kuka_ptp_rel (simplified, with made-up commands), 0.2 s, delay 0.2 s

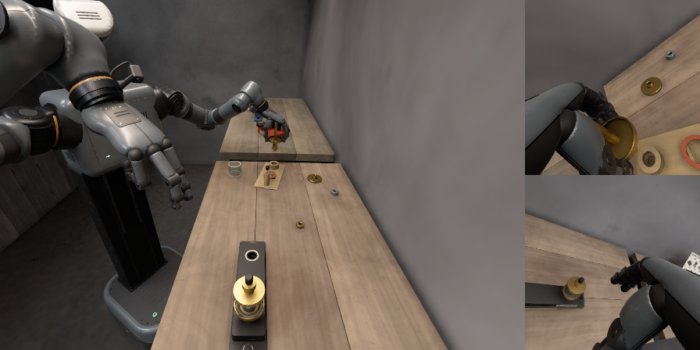R joints 70 69 -28 97 -109 97 -144, 569 -196 340, 0 0 -100, 100 0 0, 96, tips 17 -13 122, 29 106 123, 6 107 125, -13 40 67. L joints -18 54 28 137 37 -95 49, 414 484 153, 2 2 -100, -80 -60 -3, 56, tips 16 -9 124, 27 -82 125, 6 -82 124, -14 -43 56. Torso joints 635. Base. Camera 890 -379 564, -45 72 -52, 84 54 2

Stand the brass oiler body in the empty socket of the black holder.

L: PTP_REL {A1 4.52, A2 2.84, A3 -4.20, A4 1.02, A5 2.30, A6 -0.97, A7 2.33}
L: GRIP(41.5)
